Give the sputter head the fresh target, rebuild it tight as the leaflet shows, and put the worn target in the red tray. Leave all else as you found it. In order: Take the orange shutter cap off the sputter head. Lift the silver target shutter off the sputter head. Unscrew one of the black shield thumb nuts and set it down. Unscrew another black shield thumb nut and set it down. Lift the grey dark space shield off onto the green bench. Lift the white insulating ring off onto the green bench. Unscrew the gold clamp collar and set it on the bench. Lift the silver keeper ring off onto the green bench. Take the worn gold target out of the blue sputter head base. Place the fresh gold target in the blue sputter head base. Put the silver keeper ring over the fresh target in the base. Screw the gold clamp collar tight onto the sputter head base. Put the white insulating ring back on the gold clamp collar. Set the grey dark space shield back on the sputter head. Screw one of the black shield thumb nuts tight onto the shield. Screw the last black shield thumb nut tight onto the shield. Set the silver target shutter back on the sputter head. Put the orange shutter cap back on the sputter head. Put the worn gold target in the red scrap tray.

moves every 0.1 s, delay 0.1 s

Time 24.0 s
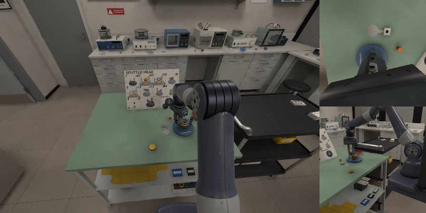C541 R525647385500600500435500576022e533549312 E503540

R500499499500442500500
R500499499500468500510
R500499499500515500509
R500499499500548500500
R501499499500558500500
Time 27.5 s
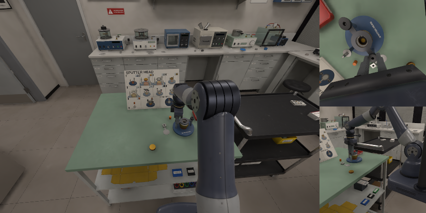C541 R525647385500600500502500400023e533549311 E503540

R501499500499441500500
R501499500500441500500
R501499500500441500500
R501499500500440500500
R500499500500441500500
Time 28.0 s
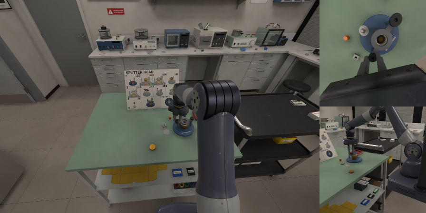C541 R525647385500600500591500458023e533549311 E503540

R500499500500442500500
R500499500500440500500
R500499500500440500500
R500499500499442500500
R500499500499440500500
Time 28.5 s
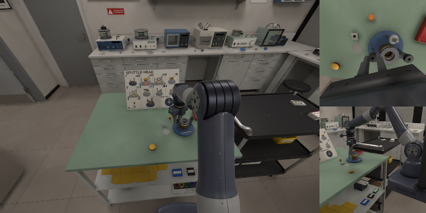C541 R525647385500600500577500564023e533549311 E503540

R500499500500441500500
R500499500500441501500
R500499500500442501500
R500499500500441500500
R500499500500441500500
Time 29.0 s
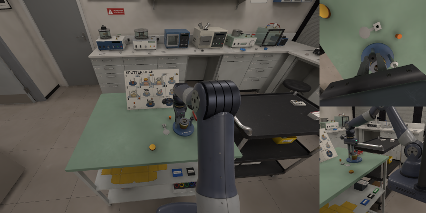C541 R525647385500600500476500597023e533549312 E503540

R500499499500441500500
R500499499500441500500
R500499499500442500500
R500499499500454500500
R500499499500478500500
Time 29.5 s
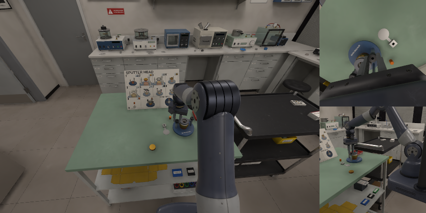C541 R525647385500600500403500523023e532549311 E503540

hold
hold
R500499499500525500508
R500499499500550500500
R500499499500559500500
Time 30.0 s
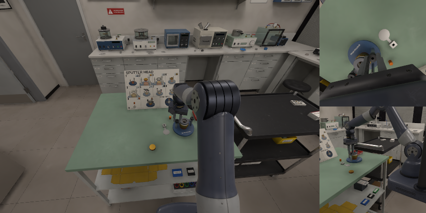C541 R525647385500600500407500537027e532549311 E502540

R501500499500559500500
R501500499501560500500
R501499499501560500500
R500499499500558500500
R501499499500558500500
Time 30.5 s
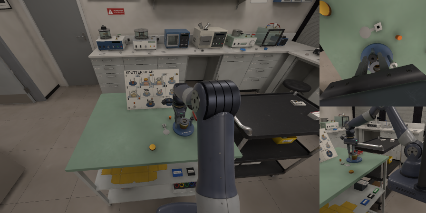C541 R525647385500600500494500600031e533549311 E503540

R501499499501559500500
R501499499501560500500
R500500499500559500500
R500500499500559500500
R500499499501559500500
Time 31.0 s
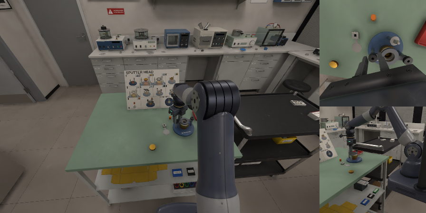C541 R525647385500600500587500549031e533549311 E503540

R501499499501558500500
R501499499500558501500
R501499499500559501500
R500499499501558500500
R500499499501560500500
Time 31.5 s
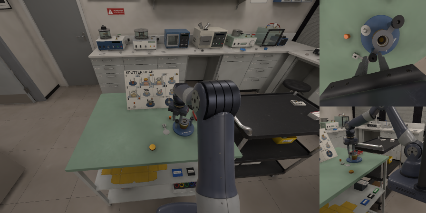C541 R525647385500600500582500443031e533549311 E503540

R501499499500559500500
R501500499500558500500
R500500500501558500500
R500499499501559500500
R501499499500558500500
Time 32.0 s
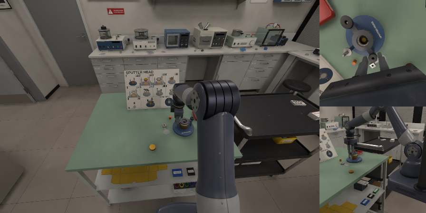C541 R525647385500600500484500401031e533549311 E503540

R501499499500558500500
R501499499501559500500
R500499499501551500489
R500499499500509500500
R500499499500464500500
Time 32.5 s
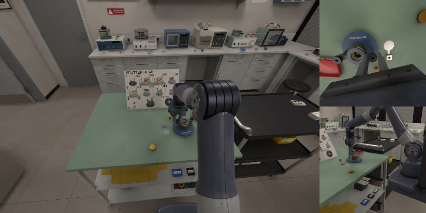C541 R525647385500600500410500457024e533549311 E503540

R500499499500445500500
R501499499500441500500
R501499499500440500500
R501499499500441500500
R501499500499441500500
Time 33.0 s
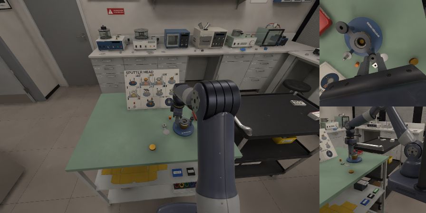C541 R525647385500600500490500400023e533549311 E503540

R501499500499441500500
R501499500500441500500
R500499500500440500500
R500499500500441500500
R500499500500441500500
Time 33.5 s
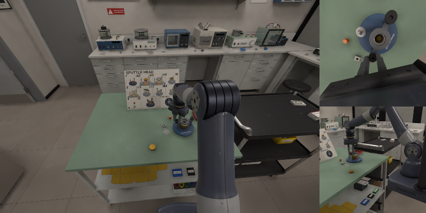C541 R525647385500600500585500448023e533549311 E503540

R500499500500441500500
R500499500500441500500
R500499500500442500500
R500499500499440500500
R500499500499440500500
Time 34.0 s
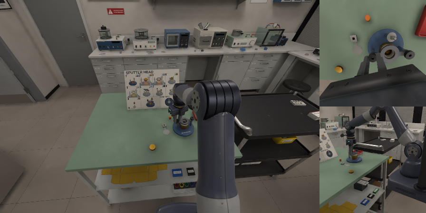C541 R525647385500600500584500554023e533549311 E503540

R500499500500440500500
R500499500500441500500
R500499500500440500500
R500499500500441501500
R500499500500441501500
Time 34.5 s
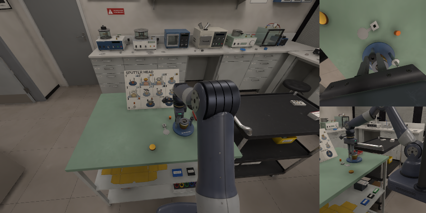C541 R525647385500600500488500599023e532549311 E503540

R500499500500440500500
R500499499500441500500
R500499499500441500500
R500499499500450500508
R500499499500491500500
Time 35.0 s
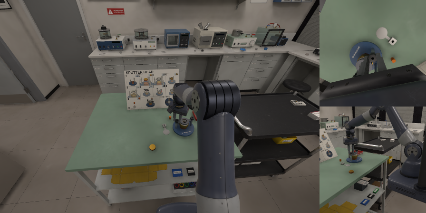C541 R525647385500600500406500533023e533549311 E503540

R500499499500535500500
R501500499500555500500
R501500499500560500500
R501499499500560500500
R500499499501558500500
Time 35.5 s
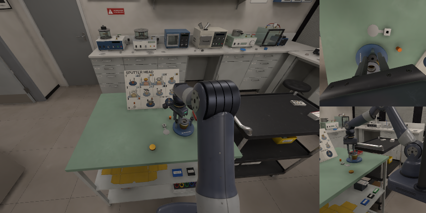C541 R525647385500600500451501587031e533549311 E503540

R500499499501559500500
R501499499500559500500
R501499499500558500500
R501500499500559500500
R500499499501559500500
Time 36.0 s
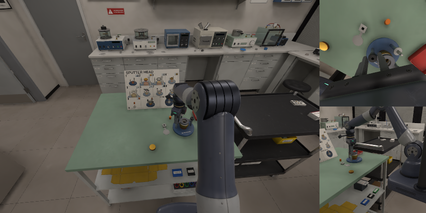C541 R525647385500600500557500582031e533549311 E502540

R500499500501559500500
R500499499500560500500
R501500499500559501500
R501499499501560500500
R501499499501559500500
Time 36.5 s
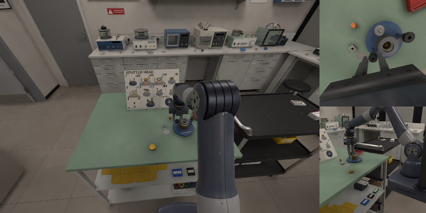C541 R525647385500600500599500484031e533549311 E503540

R500499499500559500500
R501499499500558500500
R500500499501559500500
R500499499501559500500
R501499499500559500500
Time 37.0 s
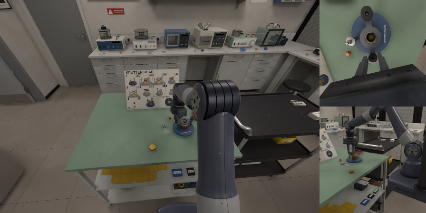C541 R525647385500600500528500404031e533549311 E502540

R501499499500558500500
R501500499501559500500
R500499499501559500500
R500499499501559500500
R501499499501555500500
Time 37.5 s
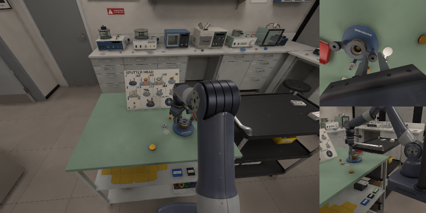C541 R525647385500600500427500432031e533549311 E503540

R501499499500535500500
R501499499500513500500
hold
hold
R500499499500474500489
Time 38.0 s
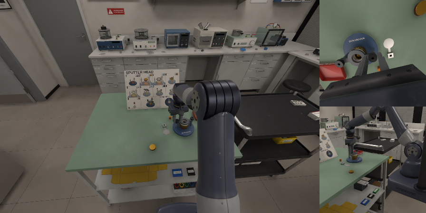C541 R525647385500600500405500469031e533549311 E503540

R500499499500450500500
R500499499500441500500
R501500499500441500500
R501500499499441500500
R501500499499442500500
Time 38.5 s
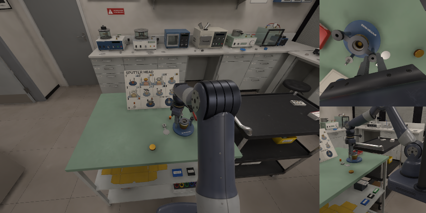C541 R525647385500600500468501405023e533549311 E503540

R501499500500441500500
R501499500500441500500
R501499500500440500500
R501500500500441500500
R500499500500441500500
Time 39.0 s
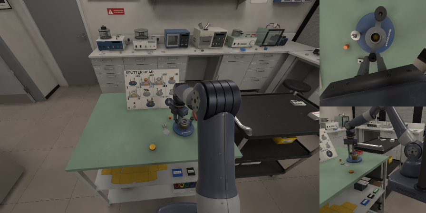C541 R525647385500600500572500431023e533549311 E503540

R500499500499442500500
R500499500499440500500
R500499500500440500500
R500499500500442500500
R500500500500442500500
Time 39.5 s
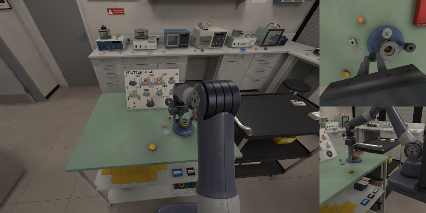C541 R525647385500600500594500534023e533549311 E503540

R500500500500440500500
R500499500500442500500
R500499500500441501500
R500499500500440501500
R500499500500440500500
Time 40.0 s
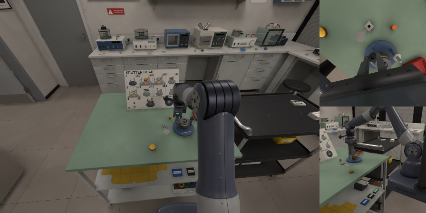C541 R525646385500600500510500600023e533549311 E503540

R500499500500441500500
R500499500500441500500
R500499499500441500500
R500499499500442500500
R500499499500450500508
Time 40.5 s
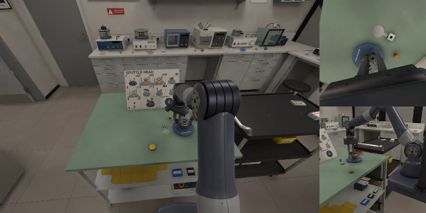C541 R525646385500600500414500552023e533549311 E503540

R500500499500489500500
R500500499500534500500
R501499499500553500500
R501499499500556500500
R501499499500557500500
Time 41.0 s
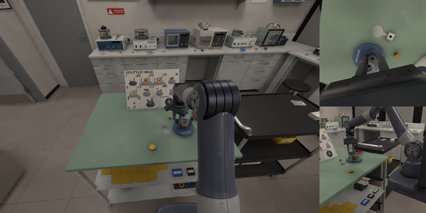C541 R525646385500600500430500571031e533549311 E503540

R501499499500557500500
R501499499501556500500
R500500499501556500500
R500499499500557500500
R500499499500556500500
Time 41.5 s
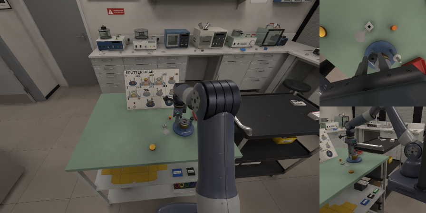C541 R525647385500600500530500595031e533549311 E503540

R501499499500557500500
R501499499500556500500
R501500500501556500500
R500500500501557500500
R500499499500557500500
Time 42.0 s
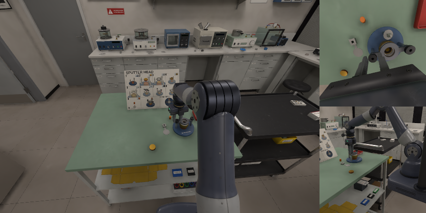C541 R525647385500600500598500519031e533549311 E503540

R501499499500557500500
R501499499501557500500
R500499499501556500500
R500499499501557500500
R501499499501556500500
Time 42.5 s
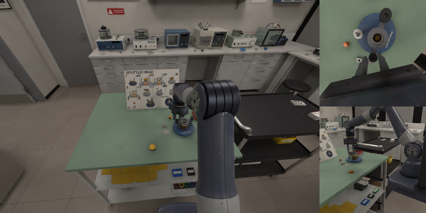C541 R525646385500600500563500422031e533549311 E502540

R501499499501557501500
R501499499500556501500
R501500499500557500500
R500500499500556500500
R500499499501556500500
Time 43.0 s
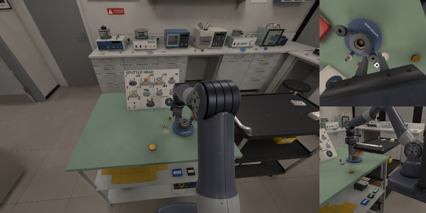C541 R525647385500600500461500408031e533549311 E502540

R501499499501549500486
R500499499500508500500
R500499499500466500500
R501499499500447500500
R501499499500443500500
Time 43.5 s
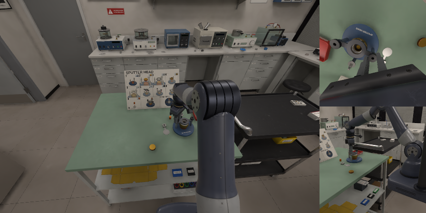C541 R525647385500600500448500415023e533549311 E503540

R501499499500444500492
R501498500499444500500
R501498500499443500500
R501498500500444500500
R501498500500443500500
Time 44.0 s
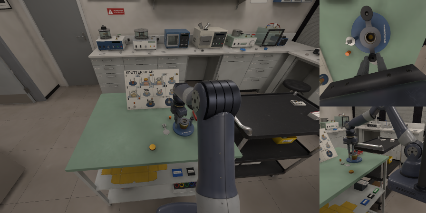C541 R525646385500600500550500413023e533549311 E503540

R501498500500443500500
R501498500500444500500
R500498500500444500500
R500498500500443500500
R500498500500444500500
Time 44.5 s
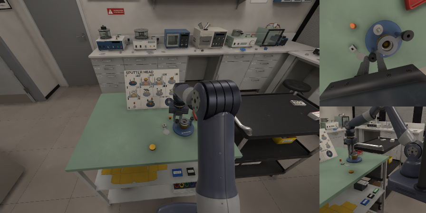C541 R525646385500600499600500503023e533549311 E503540

R500498500500443500500
R500497500500444500500
R500497500500443500500
R500497500500443500500
R500497500500442501500
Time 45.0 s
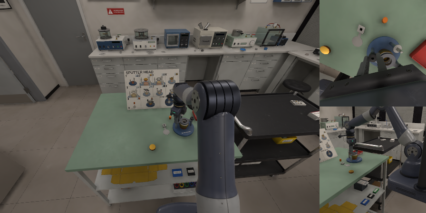C541 R525646385500600500545500589023e533549311 E503540

R500497500500443501500
R500497500500443500500
R500497499500443500500
R500499499500444500500
R500499499500443500500
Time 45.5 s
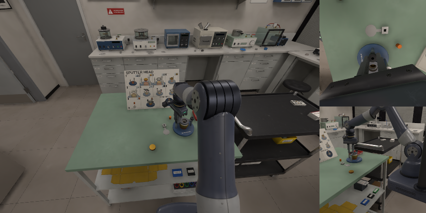C541 R525646385500600500442500581023e533549311 E503540

R500499499500444500500
R501499499500447500500
R501499499500467500500
R501499499500488500500
hold
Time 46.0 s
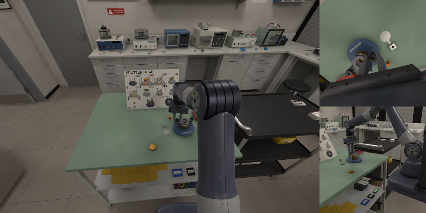C541 R525646385500600500401500513023e533548311 E503540

hold
R500496499
R500492499500503500500
R500488496500513500500
R499489492500525500500
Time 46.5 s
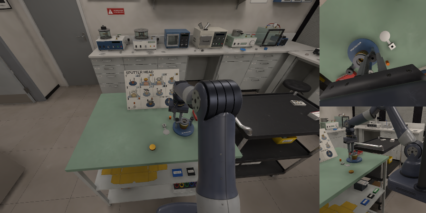C541 R525643385500600500401500516023e533548310 E503540

R498494489500535500500
R498499487500541500500
R498503487500543500500
R497503487500543500500
R497505487500544500500
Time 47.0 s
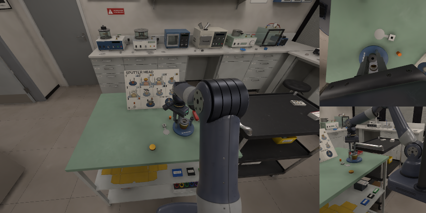C541 R524642379500600500436501577023e532545306 E503540

R498507487500544500500
R498511487500544500500
R497514487501544500500
R497515487501544500500
R498515487500544500500
